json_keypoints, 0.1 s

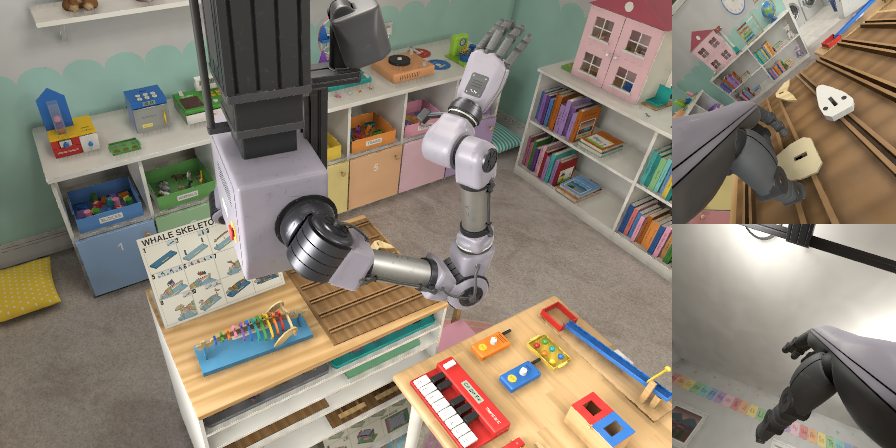R 461 -76 964, 87 49 4, -2 -3 100, 96, tips 15 -12 123, 26 105 124, 5 106 125, -16 106 122, -40 102 103. L 320 457 42, 2 0 -100, -99 -15 -2, 48, tips 15 -4 124, 24 -89 126, 5 -44 74, -11 -40 66, -27 -38 60. Base. Camera -214 -927 1388, 29 72 -64, 93 -36 2
{"right": {"points": [356.7, -135.3, 959.8, 462.5, -74.6, 906.1, 459.6, -77.9, 1022.1], "thumb": [15.0, -12.1, 123.1], "index": [25.9, 105.5, 124.4], "middle": [5.0, 106.4, 125.3], "ring": [-16.1, 106.2, 121.7], "little": [-39.7, 102.0, 103.2]}, "left": {"points": [318.3, 457.0, 162.3, 286.9, 451.8, 41.8, 354.0, 461.7, 43.0], "thumb": [14.9, -3.8, 124.1], "index": [24.4, -89.4, 125.7], "middle": [5.0, -43.9, 74.3], "ring": [-11.3, -40.1, 66.4], "little": [-27.0, -37.5, 60.0]}, "base": [0.0, 0.0, 0.000]}

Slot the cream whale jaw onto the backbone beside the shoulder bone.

{"right": {"points": [356.7, -135.3, 959.6, 462.5, -74.6, 906.0, 459.6, -77.9, 1021.9], "thumb": [15.0, -12.0, 123.1], "index": [25.9, 105.4, 124.4], "ring": [-16.1, 106.2, 121.8]}, "left": {"points": [317.9, 457.6, 150.2, 286.8, 452.2, 29.6, 353.6, 462.2, 30.9], "thumb": [15.0, -3.6, 124.1], "index": [24.6, -89.5, 125.7], "middle": [5.0, -44.0, 74.3], "little": [-27.0, -37.5, 60.3]}, "base": [-0.1, -0.3, 0.000]}
